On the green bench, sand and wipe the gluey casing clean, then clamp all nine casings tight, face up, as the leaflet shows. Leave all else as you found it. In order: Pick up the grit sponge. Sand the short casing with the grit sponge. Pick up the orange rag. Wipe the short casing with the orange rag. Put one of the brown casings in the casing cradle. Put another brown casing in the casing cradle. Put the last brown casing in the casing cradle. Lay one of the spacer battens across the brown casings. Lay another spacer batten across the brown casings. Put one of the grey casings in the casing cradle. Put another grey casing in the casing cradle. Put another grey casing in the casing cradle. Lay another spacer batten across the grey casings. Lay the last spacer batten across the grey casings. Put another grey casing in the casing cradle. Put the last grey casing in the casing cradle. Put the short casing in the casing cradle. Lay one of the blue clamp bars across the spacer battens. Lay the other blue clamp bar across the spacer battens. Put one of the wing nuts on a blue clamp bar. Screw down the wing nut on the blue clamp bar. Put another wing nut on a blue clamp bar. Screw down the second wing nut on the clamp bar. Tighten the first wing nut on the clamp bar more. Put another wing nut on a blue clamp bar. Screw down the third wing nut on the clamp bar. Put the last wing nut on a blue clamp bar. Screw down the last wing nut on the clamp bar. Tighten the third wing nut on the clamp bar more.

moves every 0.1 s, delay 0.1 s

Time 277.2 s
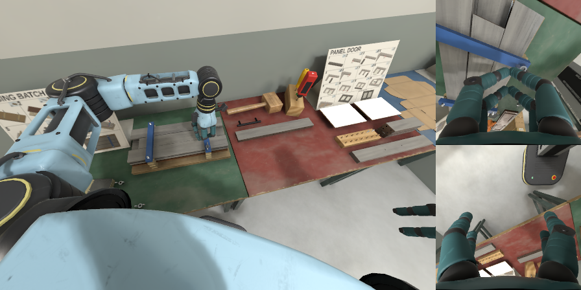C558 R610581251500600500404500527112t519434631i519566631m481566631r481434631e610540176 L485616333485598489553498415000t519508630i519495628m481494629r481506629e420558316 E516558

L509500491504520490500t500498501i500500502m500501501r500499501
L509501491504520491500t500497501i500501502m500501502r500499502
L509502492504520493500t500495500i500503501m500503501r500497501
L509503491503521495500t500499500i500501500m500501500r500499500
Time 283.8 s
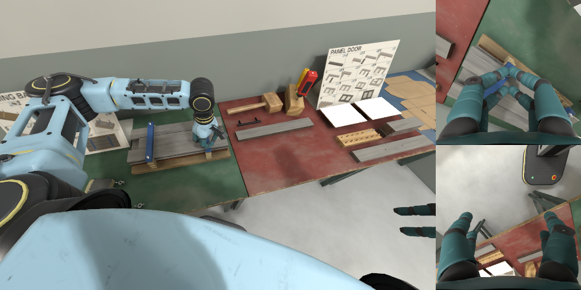C558 R610581251500600500404500527112t519434631i519566631m481566631r481434631e610541176 L489618327499600500441499419000t519507630i519494630m481494631r481507630e415556314 E516558

hold
hold
Lt500498499m500503498
L499501499
L499507499
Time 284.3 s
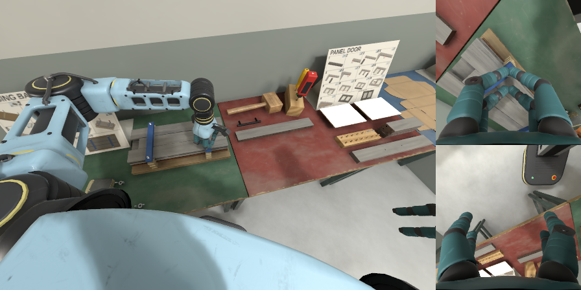C558 R610581251500600500404500527112t519434631i519566631m481566631r481434631e610540176 L489618327499600500451499413000t519507630i519494630m481494630r481507630e415555314 E516558

L499514499m500503499
L499516499r500497499
L499513499500503499500
L499507499500521499500
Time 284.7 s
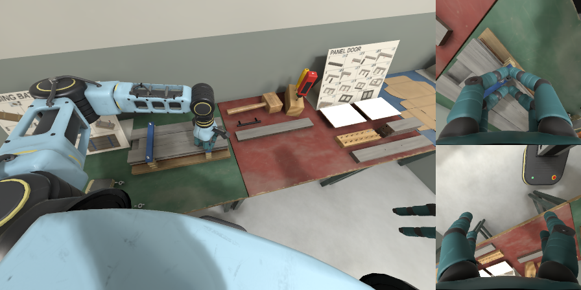C558 R610581251500600500404500527112t519434631i519566631m481566631r481434631e610540176 L489622327499600500451499413000t519507630i519494630m481493630r481507630e415557314 E516558

L499503499500542500500
L499501499501557500500
L500500499501563500500e500496501
L499500500500565500500t500494497i500510495m500510495r500490495
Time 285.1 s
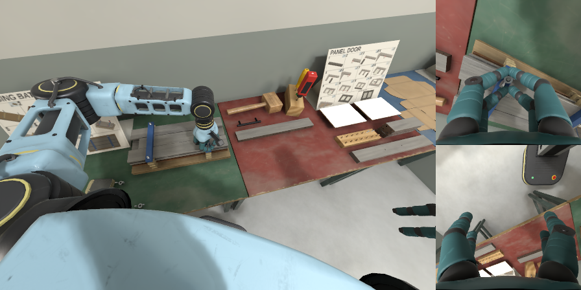C558 R610581251500600500404500527112t519434631i519566631m481566631r481434631e610540176 L489624327500600500416500446000t519507630i519494630m481494630r481507630e415558314 E516558

L499500500500565500500t500484491i500526484m500525484r500475484
L499500500500565500500t500475483i500537470m500537470r500463470e501495501
L499499500500565500500t500475483i500537469m500537469r500463470
L499499500500565500500i500536470m500536470
